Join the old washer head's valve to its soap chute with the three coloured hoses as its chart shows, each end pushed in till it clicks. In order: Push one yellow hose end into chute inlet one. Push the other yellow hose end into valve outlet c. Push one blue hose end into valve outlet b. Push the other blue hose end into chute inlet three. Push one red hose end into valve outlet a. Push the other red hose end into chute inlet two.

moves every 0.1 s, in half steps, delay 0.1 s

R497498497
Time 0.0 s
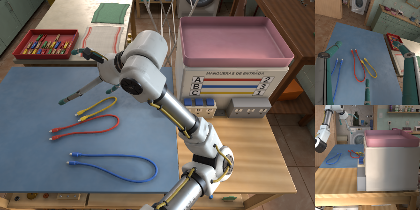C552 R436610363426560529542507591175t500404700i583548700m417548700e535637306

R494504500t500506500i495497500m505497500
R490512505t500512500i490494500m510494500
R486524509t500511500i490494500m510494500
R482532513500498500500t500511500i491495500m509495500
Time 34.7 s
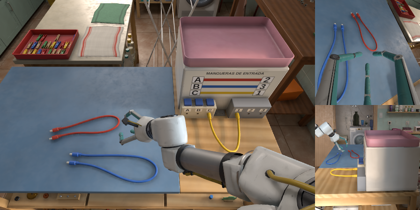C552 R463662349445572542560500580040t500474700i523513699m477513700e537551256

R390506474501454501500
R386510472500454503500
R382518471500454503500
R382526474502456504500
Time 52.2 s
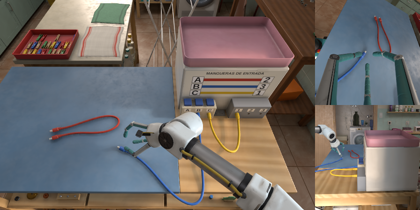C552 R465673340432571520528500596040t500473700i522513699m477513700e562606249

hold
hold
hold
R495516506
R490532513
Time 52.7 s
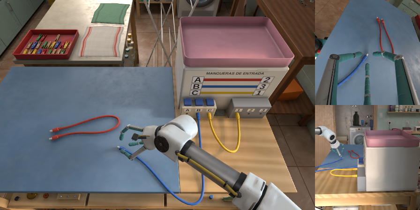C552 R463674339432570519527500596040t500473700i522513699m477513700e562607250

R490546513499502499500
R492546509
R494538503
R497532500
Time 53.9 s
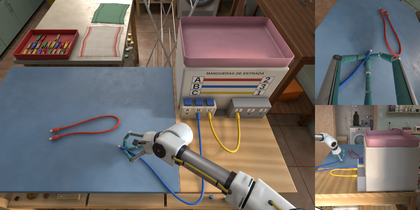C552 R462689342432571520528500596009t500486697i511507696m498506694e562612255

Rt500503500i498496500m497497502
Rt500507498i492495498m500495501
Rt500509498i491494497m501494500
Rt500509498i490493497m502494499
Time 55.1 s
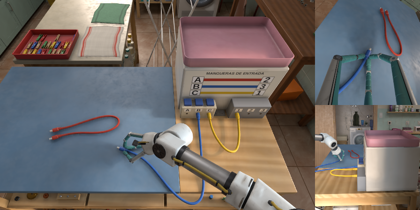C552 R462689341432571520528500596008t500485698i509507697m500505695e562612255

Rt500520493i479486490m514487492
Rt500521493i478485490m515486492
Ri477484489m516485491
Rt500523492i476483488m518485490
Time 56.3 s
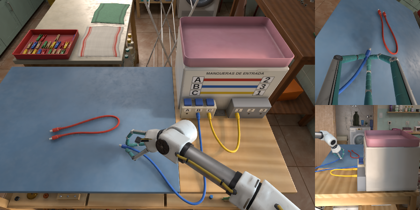C552 R466683342433571521530500596007t500486698i507507698m500505695e562608251

R601424504500524500500e495448418
R615436504500528500500e490452417
R623454503500530500500
R629472503500532500500
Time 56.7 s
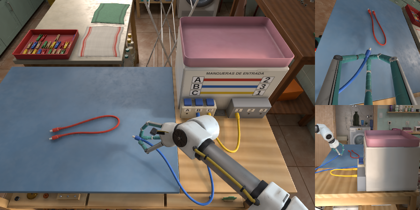C552 R483669344436571530542500591007t500486698i507507698m500505695e561598238

R630484505500532500500
R632492503500534500500
R632494503499536499500
R632496503499536499500
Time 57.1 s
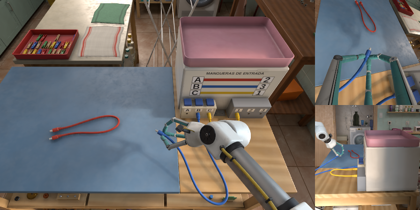C552 R505666345442570542558500581007t500486698i507507698m500505695e559591227

R632496503500538497500
R632498503501538499500
R633498502500538497500t500529488i469479482m525480484
R630496502500538500500t500532486i465477479m529478481
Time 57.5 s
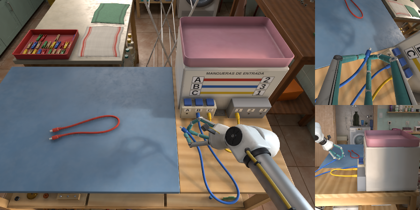C552 R532666347454571554577500564007t500486698i507507697m500505695e556587219

R632496503499540499500t500536484i461474475m533476478
R629496503501540499500
R629498503501538499500
R629498503501536499500
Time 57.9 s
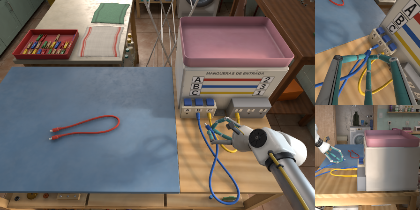C552 R555666349468571563589500545006t500486698i507507697m500505695e555586218

R630500505500536500500
R630502505500536500500
R629506506500534500500
R629512506500532497500
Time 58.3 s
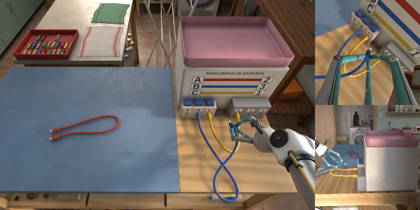C552 R579666351481570569597501526006t500486698i507507697m500505695e556587221

R626524506500530497500
R620536506500528497500
R608542511501526499500
R595546521501522499500
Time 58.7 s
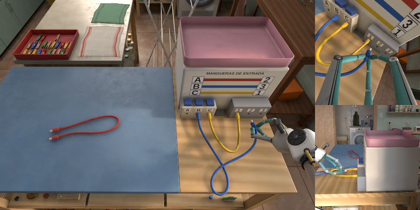C552 R599670352492571570599500511006t500486698i506507697m500505695e558590225

R573542533500518500500
R551534545
R530522550500506497500
R514512546500504497500
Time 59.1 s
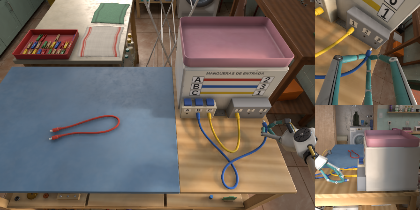C552 R613678357499570571600501500006t500486698i506507697m500505695e561597234

R504506534
R499500518
hold
R497494500501500499500
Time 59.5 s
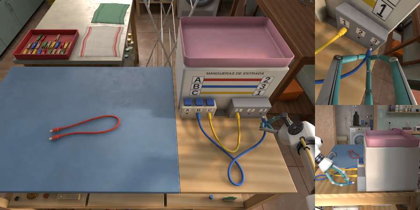C552 R616681364501571571600500498006t500486698i506508697m500505695e562601240

hold
hold
hold
hold
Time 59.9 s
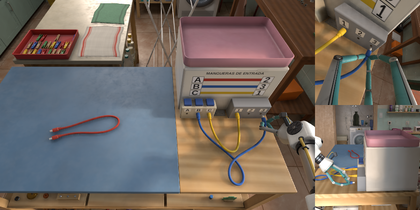C552 R616680364502570571600499498006t500486698i506508697m500505695e562601241

hold
R497494497
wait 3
R495496509493498502500
R496496516487498502500
R495498520484500502500
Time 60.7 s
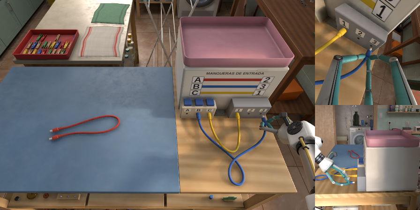C552 R616680365501571571600500498006t500486698i506508697m500505695e562601241

R496500516
R498496511
R497496509
R498496511
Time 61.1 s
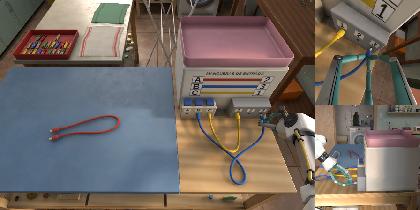C552 R615681367501575566600501498006t500486698i506508697m500505695e562603245

R498496511
hold
hold
hold
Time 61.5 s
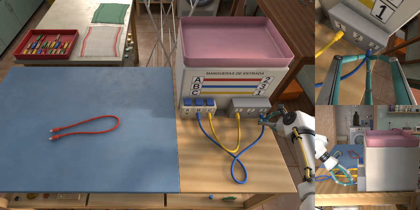C552 R615681369501576565600500498005t500486698i505507697m500504695e562605247

R499494507
R500494511
R500492514
R500492514
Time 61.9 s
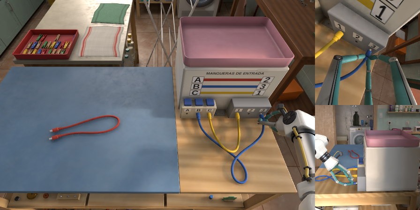C552 R615681370501576565600500499005t500486698i505507697m499504695e562605247

R502492513
R502492516
R502492518
R501492520
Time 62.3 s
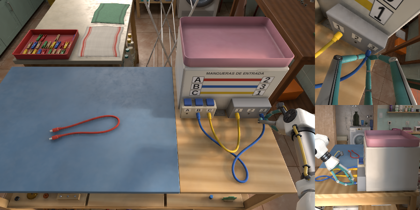C552 R616680370500576565600500499005t500486698i505507697m499504695e562606249

R502492521
R501492523m534477477
R501492525
R501492523
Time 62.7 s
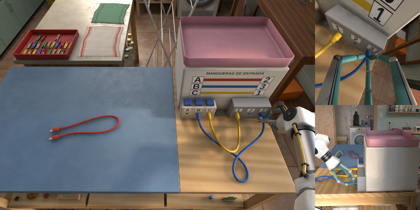C552 R616680372500577564600501499005t500486698i505507697m499504695e562608250

hold
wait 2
R499492516
R499494510
R497494503
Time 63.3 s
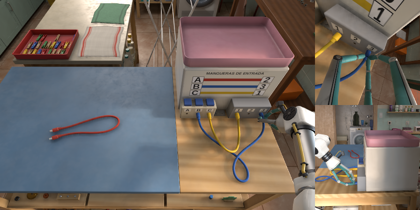C552 R616680372500577564600500500005t500485698i505506697m499504695e562608251

R497494497503502500500
R497494497
Rt500536484i464475476m533477478
R499494501t500527489i473481484m523483486
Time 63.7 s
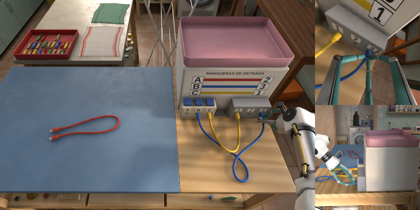C552 R616681371500576565600501499005t500486698i505507697m499504695e562607250

R499494504t500510497i493492496m502495498
R502494504t500494502i512503502m483506504
Rt500497502i510502502m485505504
R501492501t500491501i514505502m480508504
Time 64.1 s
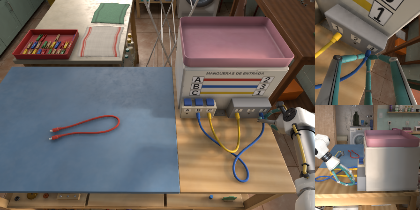C552 R616680371500576565600501499016t500482699i511507698m490507698e562607250

R499490499t500496501i505502501m494503501
R497478492t500492500i506504500m495503500
R497464480t500496500
R496446466t500498500
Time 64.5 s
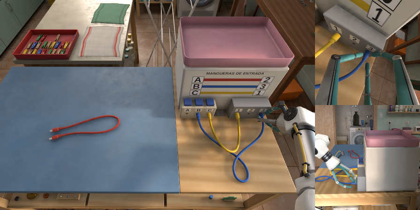C552 R616680372500576565600501499035t500475700i520511699m479512700e562607250

R496440461t500501500
R496452466
hold
hold
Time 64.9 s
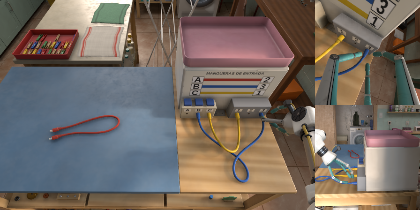C552 R617671366501576565600500498040t500473700i522513699m477513700e562601244

hold
hold
hold
R474490492
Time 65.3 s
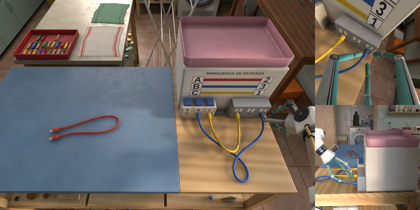C552 R616670366500576565600501499040t500473700i522513699m477513700e562601243

R447484486
R415474480501494499500
R393470476501486499500
R378472475500478500500
